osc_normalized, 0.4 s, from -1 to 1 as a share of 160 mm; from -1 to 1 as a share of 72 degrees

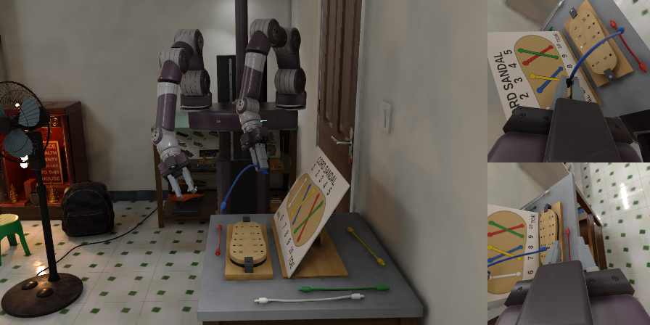R 523 -188 968, 67 37 -64, 8 -90 -44, 34. L 472 53 1032, 62 18 -76, -54 -60 -58, 12. Base. Camera 1827 -19 1433, -96 1 -27, 1 100 -1

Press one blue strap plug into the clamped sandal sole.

[0.277, 0.232, -0.068, -0.176, -0.146, 0.275, 0.28, 0.351, -0.060, -0.060, -0.203, -0.129, 0.225, 0.99, 0.000, 0.000, 0.000]
